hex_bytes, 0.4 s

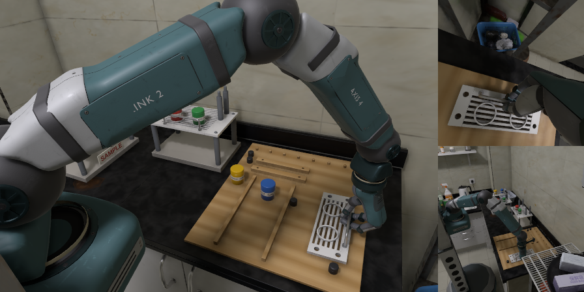R 271 559 532, -37 80 47, 49 60 -63, 0, tips 15 40 124, 24 49 125, 6 49 125. Base. Camera 601, -3 53 84, 100 6 0

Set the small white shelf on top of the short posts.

7A46BE74B800800800FFF8008008007FC7E97FE8017F27FE800800800
